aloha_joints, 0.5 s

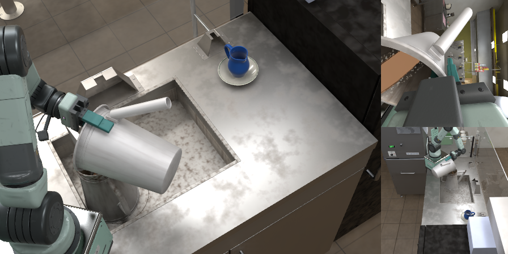R joints -8 27 18 134 -56 94 78, 271 -106 348, -18 -96 -23, -5 -23 97, 17. Camera -336 -557 1385, 52 20 -83, 25 -97 -8
[-0.145, 0.474, 0.311, 2.339, -0.973, 1.649, 1.368, 0.18]

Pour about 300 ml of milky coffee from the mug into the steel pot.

[-0.095, 0.425, 0.311, 2.372, -0.994, 1.560, 1.335, 0.00]
